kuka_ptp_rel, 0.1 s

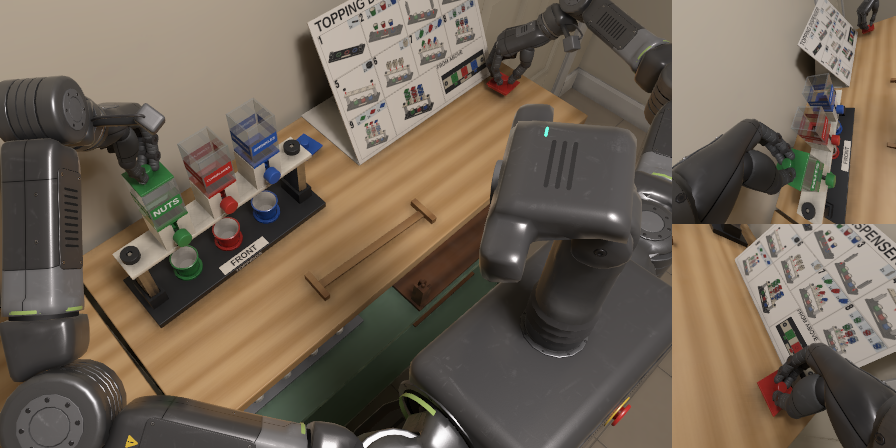R joints 94 74 -93 54 126 -69 -67, 495 -583 42, 0 0 -100, 78 63 0, 8, tips 15 34 124, 24 57 125, 6 58 125, -10 43 56, -22 42 51. L joints 111 43 -72 77 102 -87 -4, 552 207 295, -7 0 -100, -72 69 5, 9, tips 15 -33 125, 25 -56 126, 6 -58 125, -10 -43 56, -22 -42 51. Torso joints 230. Base. Camera -15 331 905, 43 -36 -83, -65 -76 -1

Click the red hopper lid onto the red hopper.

R: PTP_REL {A1 1.98, A2 0.53, A3 0.74, A4 2.61, A5 -2.14, A6 -0.92, A7 3.48}
R: GRIP(0.0)
L: PTP_REL {A1 -0.01, A2 0.02, A3 0.00, A4 0.06, A5 0.00, A6 0.01, A7 0.03}
L: GRIP(9.7)
L: SET_thumb({thumb_x -0.2, thumb_y 3.7, thumb_z 0.6})
L: SET_index({index_x 0.5, index_y -2.5, index_z 0.5})
L: SET_middle({middle_x -0.2, middle_y -2.0, middle_z 0.5})
